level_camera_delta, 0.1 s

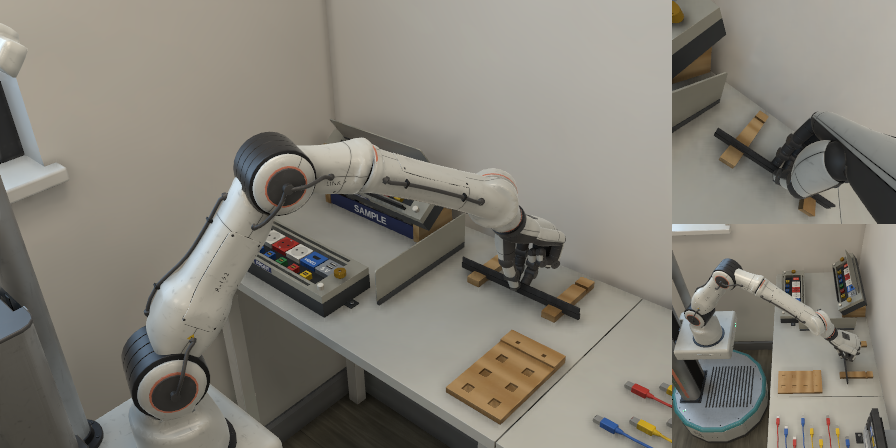R 303 888 1205, 0 100 0, 72 0 69, 0, tips 21 56 176, 33 76 179, 9 76 177, -14 58 84, -30 58 76. Base. Camera 929, -4 52 85, 100 8 0

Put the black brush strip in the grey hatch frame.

R499500499500500500500t502520493i497488496m499492496r500501496l500501498 B500500500
